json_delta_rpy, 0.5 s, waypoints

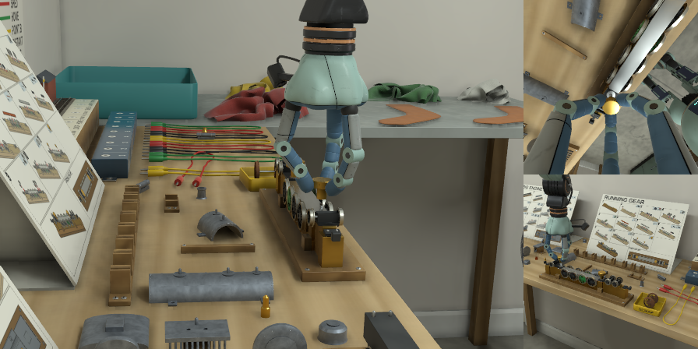R 361 194 95, 0 0 -100, -96 -27 0, 19, tips 0 -17 146, 16 9 146, -15 9 146. Base. Camera 340 1053 304, 10 -97 -23, -99 -11 3

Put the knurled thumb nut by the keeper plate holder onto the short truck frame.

{"arm": {"position": {"x": 1.0, "y": -0.1, "z": -8.7}, "grip": 0.03, "thumb": {"thumb_x": 0.0, "thumb_y": 11.2, "thumb_z": -5.0}, "index": {"index_x": -13.4, "index_y": -8.6, "index_z": -7.1}, "middle": {"middle_x": 12.9, "middle_y": -8.1, "middle_z": -7.0}}}
